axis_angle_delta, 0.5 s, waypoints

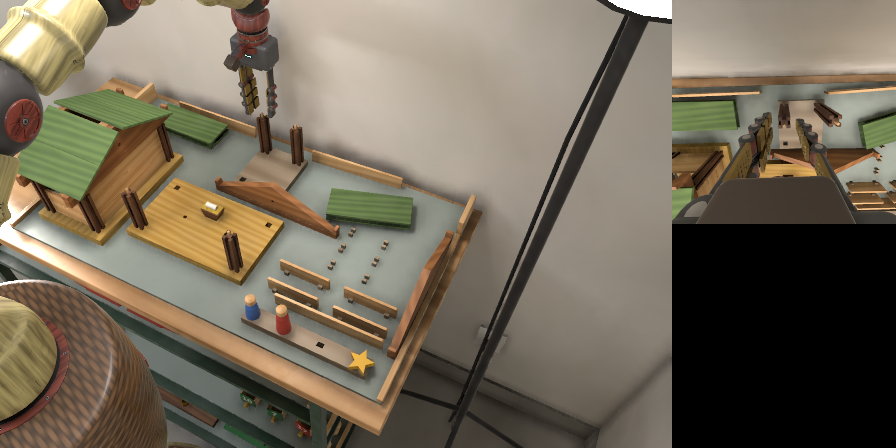R 757 273 167, 0 0 -100, 29 -96 0, 38. Base. Camera 95 -572 1025, 47 43 -77, 68 -73 0

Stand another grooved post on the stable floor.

position: 0.0 0.0 -5.6; rotation: 0.83 -0.06 0.56 0.4
